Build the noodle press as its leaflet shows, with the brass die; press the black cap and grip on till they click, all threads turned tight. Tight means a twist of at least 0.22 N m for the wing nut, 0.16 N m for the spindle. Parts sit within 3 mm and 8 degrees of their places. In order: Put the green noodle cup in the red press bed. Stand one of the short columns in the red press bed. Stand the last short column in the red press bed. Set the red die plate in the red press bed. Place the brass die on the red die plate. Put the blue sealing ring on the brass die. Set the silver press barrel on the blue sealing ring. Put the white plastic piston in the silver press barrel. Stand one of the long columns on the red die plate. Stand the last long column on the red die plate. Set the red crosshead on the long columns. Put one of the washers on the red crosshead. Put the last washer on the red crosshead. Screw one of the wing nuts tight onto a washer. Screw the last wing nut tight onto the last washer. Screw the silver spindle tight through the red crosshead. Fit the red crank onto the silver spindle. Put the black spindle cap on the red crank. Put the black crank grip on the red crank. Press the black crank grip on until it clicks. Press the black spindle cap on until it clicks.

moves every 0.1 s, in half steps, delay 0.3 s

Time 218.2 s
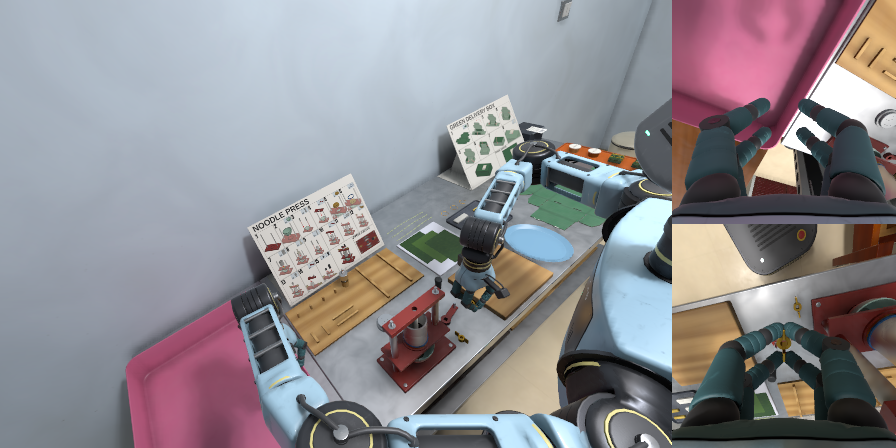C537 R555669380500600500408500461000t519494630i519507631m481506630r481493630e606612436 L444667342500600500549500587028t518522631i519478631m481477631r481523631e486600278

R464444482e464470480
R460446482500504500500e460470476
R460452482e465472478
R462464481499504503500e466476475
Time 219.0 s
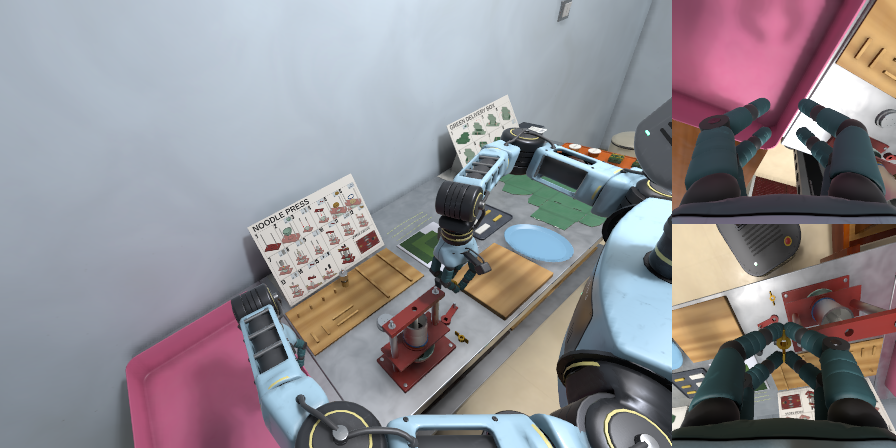C537 R541646373500600500407500464000t519494630i519507631m481506630r481493630e592601428 L444667342500600500549500587028t518522631i519478631m481477631r481523631e486600278

R366486437501510502500
R371490439500510504500
R398504451
R428520467500506504500
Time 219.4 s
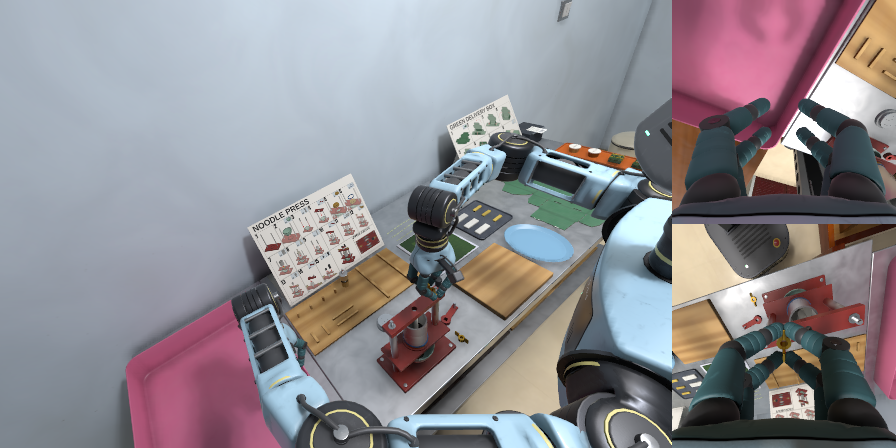C537 R523643365500600500405500468000t519494630i519507631m481506630r481493630e577599414 L444667342500600500549500587028t518522631i519478631m481477631r481523631e486600278

R461532484
R482534494
R496526500
Rt500526483i500461465
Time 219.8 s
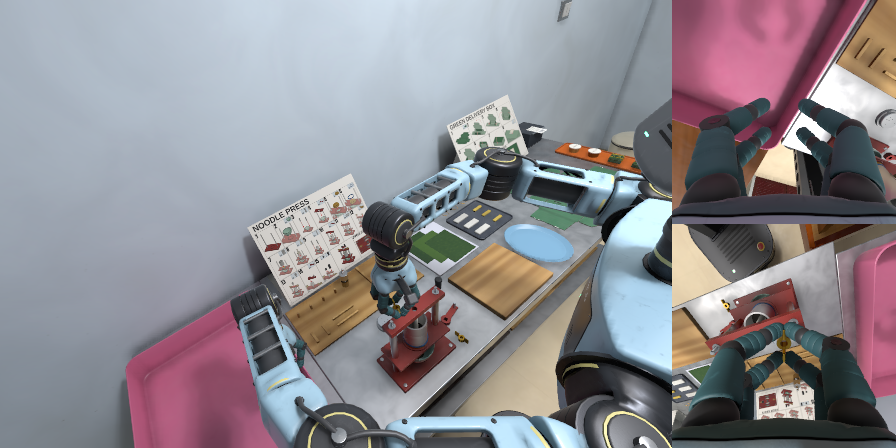C537 R506644358500600500404500472000t519494630i519507631m481506630r481493630e569599400 L444667342500600500549500587028t518522631i519478631m481477631r481523631e486600278

R504506498
R504502498
hold
hold
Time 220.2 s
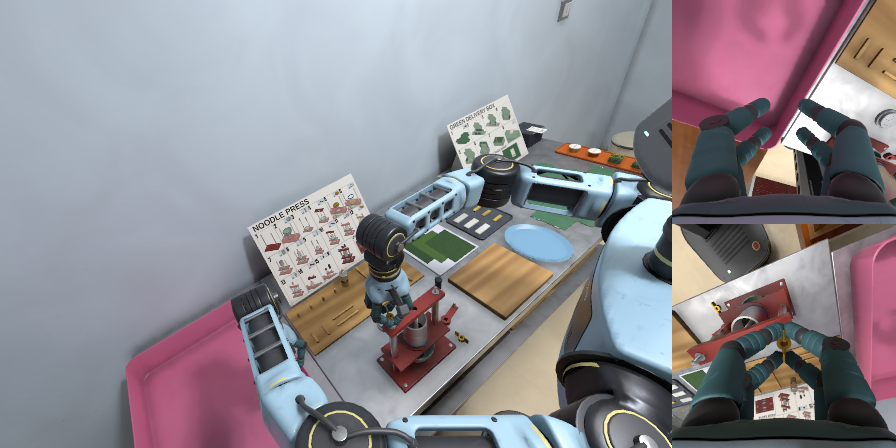C537 R504648357499600500404499473000t519494630i519507631m481506630r481493630e568601400 L444667342500600500549500587028t518522631i519478631m481477631r481523631e486600278

hold
hold
hold
R505498502
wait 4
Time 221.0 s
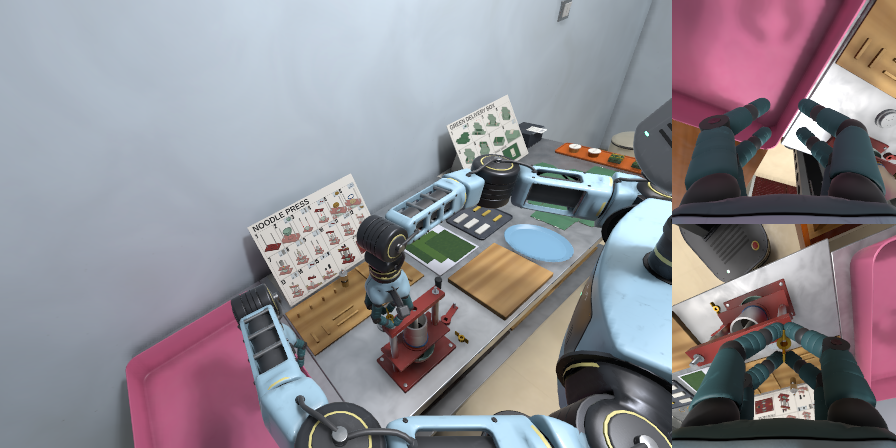C537 R504648357499600500404499473000t519494630i519507631m481506630r481493630e568601400 L444667342500600500549500587028t518522631i519478631m481477631r481523631e486600278

R504500500
R506502500499500503500
hold
R507504501
hold
R504504500
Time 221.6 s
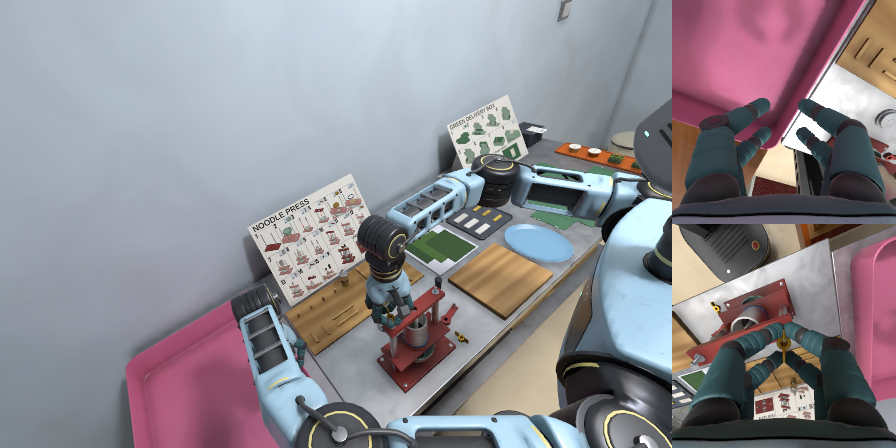C537 R505649357498600499404498473000t519494630i519507631m481506630r481493630e569601401 L444667342500600500549500587028t518522631i519478631m481477631r481523631e486600278

R502504499
R502506499
Rt500525484
R504504500
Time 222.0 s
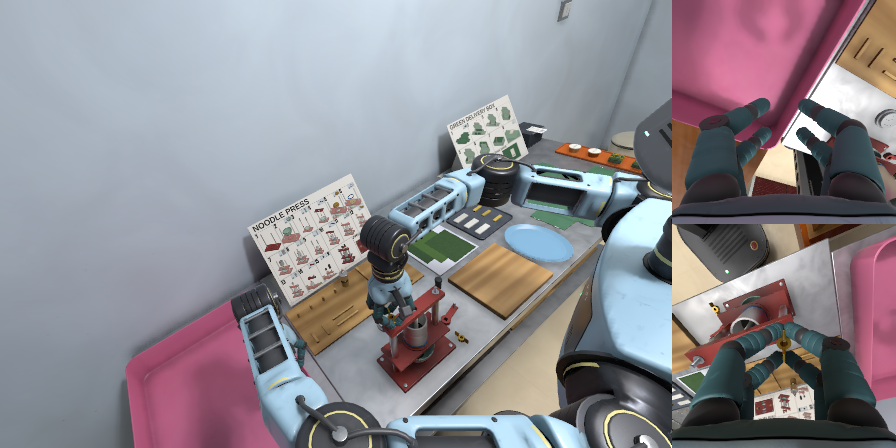C537 R505649357498600499404498473000t519494630i519507631m481506630r481493630e569601402 L444667342500600500549500587028t518522631i519478631m481477631r481523631e486600278

R504504500
hold
hold
hold
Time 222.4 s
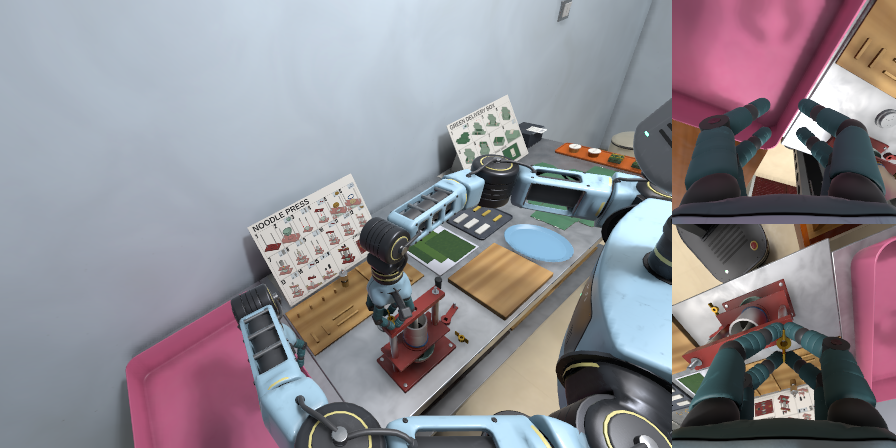C537 R505650357498600499404498473000t519493630i519506631m481506630r481493630e569602402 L444667342500600500549500587028t518522631i519478631m481477631r481523631e486600278

R503504501
R503510501
R504514498
R504514498500508500500
R504508498500544500500
